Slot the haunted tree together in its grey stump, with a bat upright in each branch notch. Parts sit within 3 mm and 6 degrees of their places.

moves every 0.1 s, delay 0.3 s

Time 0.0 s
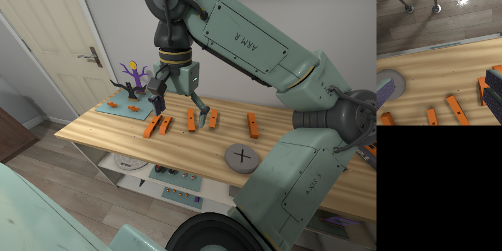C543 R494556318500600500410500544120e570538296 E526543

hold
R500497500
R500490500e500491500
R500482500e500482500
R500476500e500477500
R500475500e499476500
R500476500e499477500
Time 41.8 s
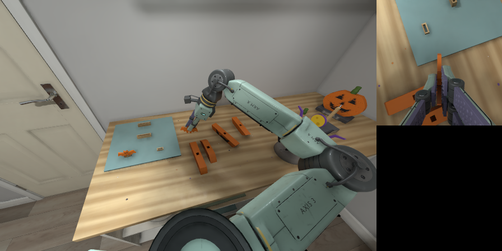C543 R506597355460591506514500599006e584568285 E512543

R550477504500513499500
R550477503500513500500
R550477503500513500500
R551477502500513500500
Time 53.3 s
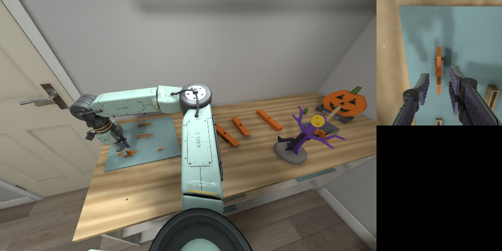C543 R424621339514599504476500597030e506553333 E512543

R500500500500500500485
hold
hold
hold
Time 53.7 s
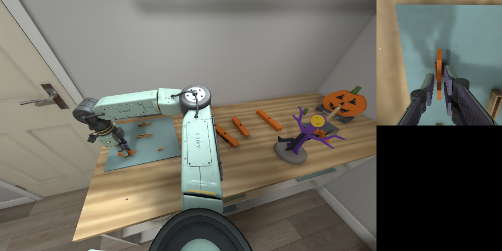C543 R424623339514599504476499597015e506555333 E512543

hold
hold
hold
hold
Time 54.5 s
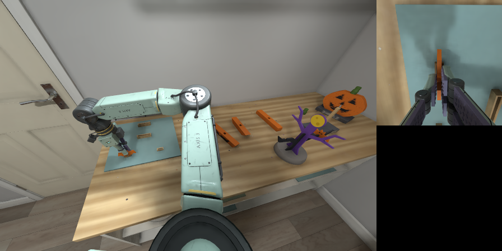C543 R424624339514599504476499597006e506555333 E512543

R517477502500505500500
R533480505500509500500
R546481507500512500500
R551483506499513499500
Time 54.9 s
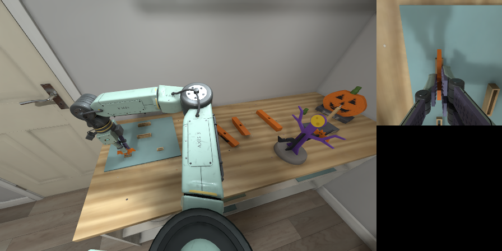C543 R425618339513599504477499597006e507553333 E512543

R552484505499514499500
R553485505499514499500
R553486506500513499500
R554486506500514499500
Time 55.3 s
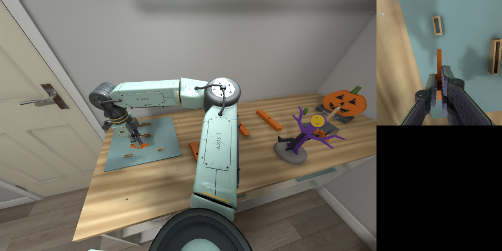C543 R445611341514599501495499600006e523547329 E512543

R554486505499514499500
R554486504499514499500
R554486504500513499500
R553486504500513499500
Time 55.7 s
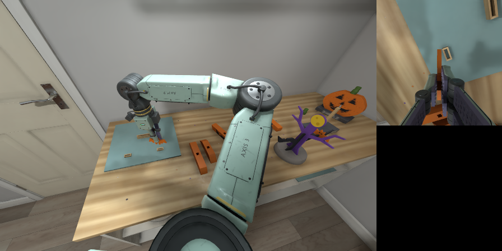C543 R467605343514599499515499599006e543544320 E512543

R553487504499513499500
R553487504499513499500
R554487503500513499500
R554487502500514499500
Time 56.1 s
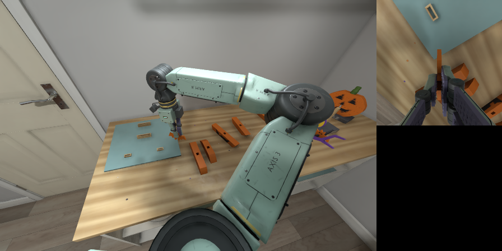C543 R490599345514599496534499594006e560542307 E512543

R554488502500514500500
R552488502500513500500
R553489501500513499500
R553489501500512499500
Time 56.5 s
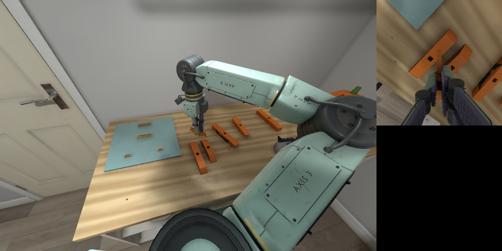C543 R513593346513599493552500585006e571541293 E512543

R555489501500513499500
R554489500500513500500
R553490499500513499500
R555490499500513499500
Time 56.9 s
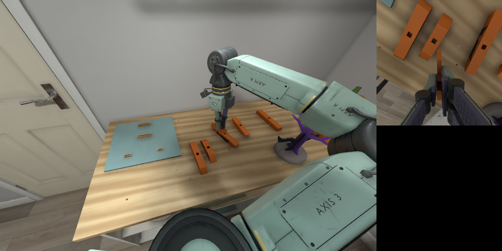C543 R536588347511599490567500574006e579541280 E512543

R554492499500513499500
R555493498500513500500
R554494498500513500500
R555495497500513499500
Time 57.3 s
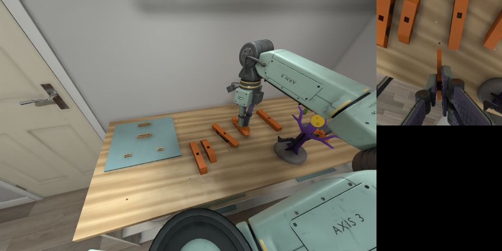C543 R559584346509599488580500560006e582541271 E512543

R555497496500513499500
R556500495501514499500
R551505495501514499500
R549510495500514499500
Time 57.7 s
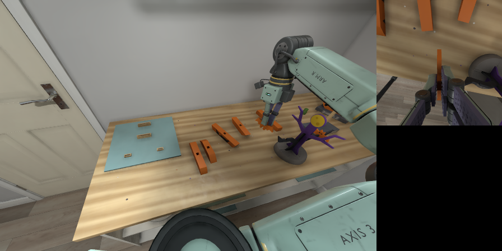C543 R582581345506599487590500543006e584542266 E512543

R539516496500513499500
R527520497501511499500
R514519498501507499500
R506514499500504500500
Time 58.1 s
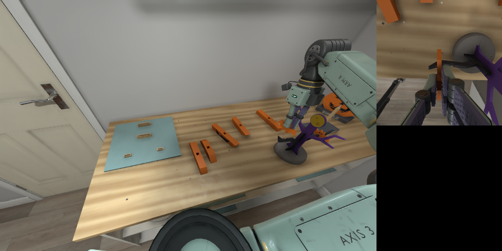C543 R604584342503599486597501524006e585544264 E512543

R501508500500502500500
hold
hold
hold
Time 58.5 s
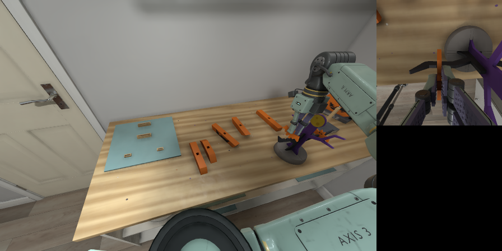C543 R609591341502599486599500514006e587548264 E512543

R500501500
R500503500
R500505500
R500505500
R500505500
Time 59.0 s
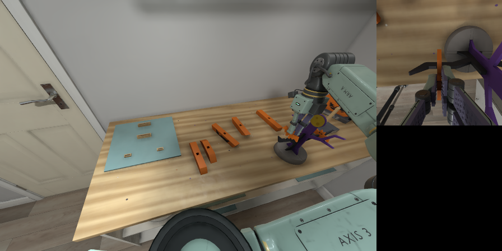C543 R609591342502599487599500514006e587548264 E512543

R500505500
R500506500
R500506500
R500505500
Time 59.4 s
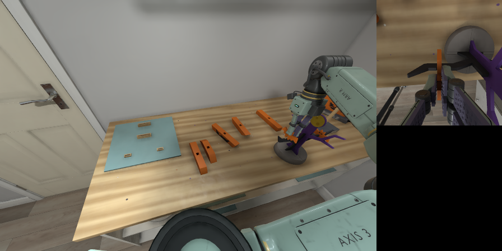C543 R609593341502599487599500514006e587549263 E512543

R500505500
R500505500
R500505500
R500505500
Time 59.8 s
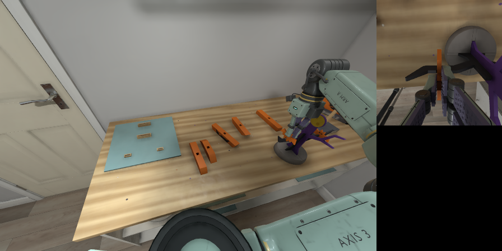C543 R609596341502599487599500514006e588550263 E512543

R500505500
R500504500
hold
hold
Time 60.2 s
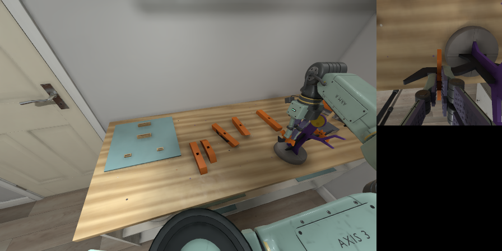C543 R609598341502599486599500514006e588551263 E512543

hold
R500500500500500500514
R500500500500500500509
hold
hold
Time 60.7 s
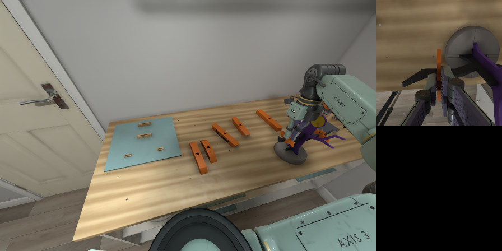C543 R609599341502599487599500514006e588552262 E512543

hold
hold
hold
hold
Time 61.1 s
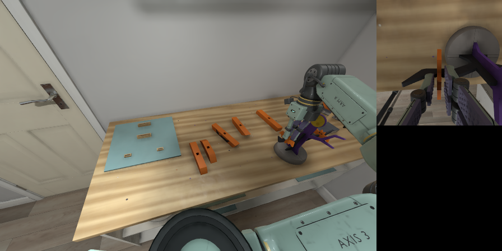C543 R609599341502599487599500514015e588552262 E512543

R499489500500500500535
R498477500
R492467497501500500500
R485464494503500500500
R478464491504500500500
R472467489503500501500
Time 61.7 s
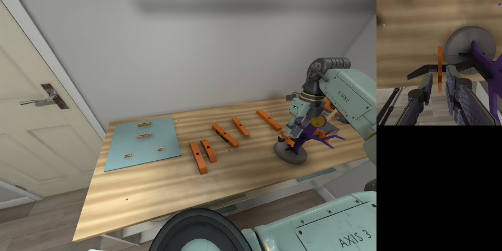C543 R609593341502599487599500514024e588550263 E512543

R470471488
R469474488499500501500
R473478490498500500500
R478482492496500500500e495491500
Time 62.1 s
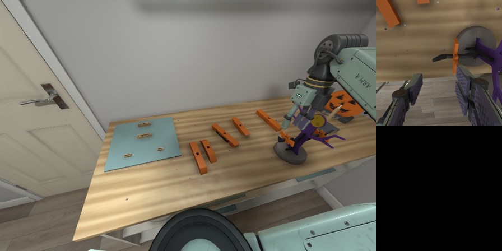C543 R599578337502600492599499514050e586542257 E512543

R485487494496500500500e498497505
R490491496497500500500e500501506
R496496498
hold
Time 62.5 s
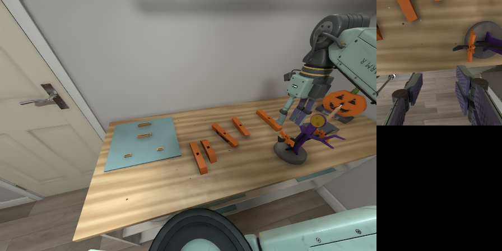C543 R588569333503599488599499514050e584537254 E512543

hold
hold
hold
hold
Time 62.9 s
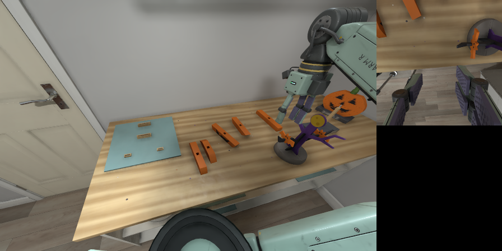C543 R586568333503599487599499514050e584537256 E512543

hold
hold
hold
hold
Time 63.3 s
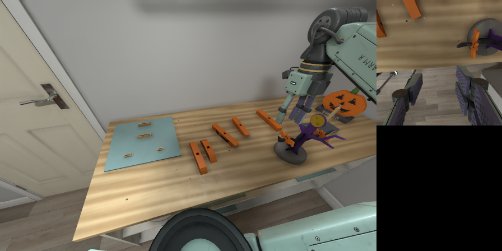C543 R586568333503599487599499514050e584537256 E512543

hold
hold
hold
hold
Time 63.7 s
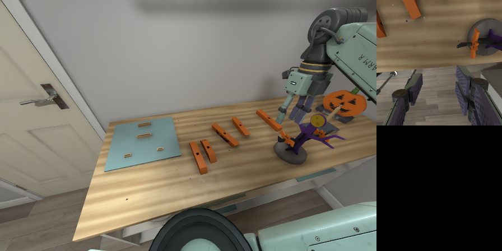C543 R586568333503599487599499514050e584537256 E512543

done
